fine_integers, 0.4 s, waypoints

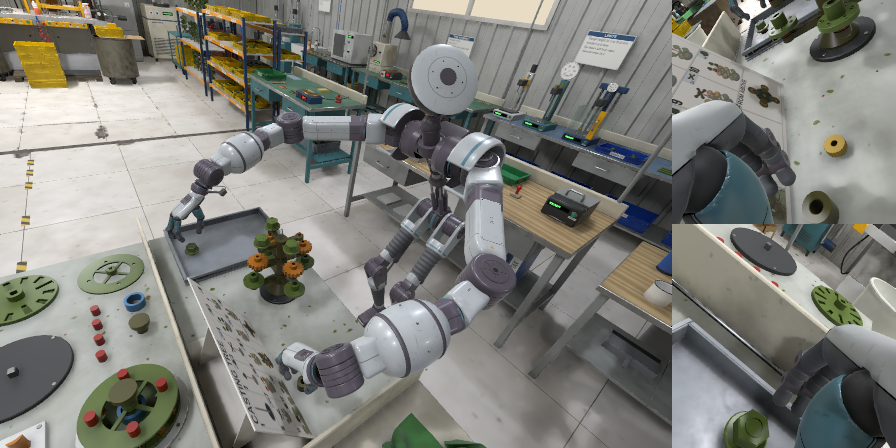R 961 -352 849, 1 0 -100, 98 19 1, 50, tips 21 23 153, 34 93 154, 9 94 154. L 878 365 828, 0 -1 -100, -26 97 -1, 42, tips 21 -27 153, 33 -89 154, 9 -89 154. Base. Camera 1133 719 1643, -53 -63 -57, -81 57 12
96054,-35242,84873,20046,24175,112,5042,2105,2261,15322,3378,9318,15426,890,9366,15434,87844,36480,82778,-4074,31133,-139,4168,2112,-2697,15296,3330,-8891,15424,910,-8919,15437,0,0,0

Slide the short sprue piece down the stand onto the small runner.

96579,-33245,82748,20310,23937,122,5025,2072,2276,15323,3375,9328,15424,892,9372,15430,87833,36449,82768,-4074,31137,-139,4192,2122,-2618,15332,3330,-8949,15419,928,-8958,15432,5,3,1
